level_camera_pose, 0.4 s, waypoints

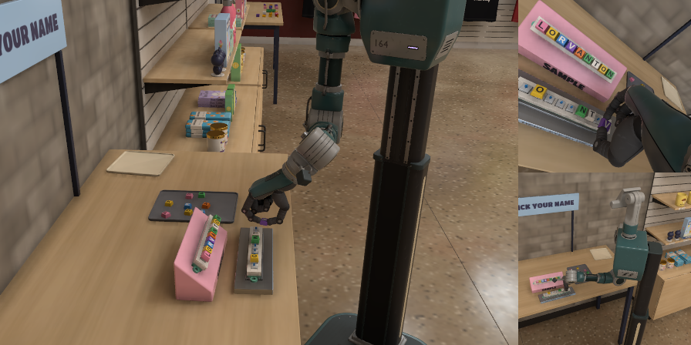R 22 616 1088, -4 100 1, -99 -4 17, 5, tips 19 32 107, 18 60 108, 6 45 63, -10 42 56, -22 41 51. Base. Camera 678, 1 41 91, 100 -2 0
R505654522496600501401496517005t500500500i500500500m500500500r500500500l500500500 B500500500

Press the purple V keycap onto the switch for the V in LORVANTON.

R501657504496600500400496502000t502523485i505478485r499500500l501499501
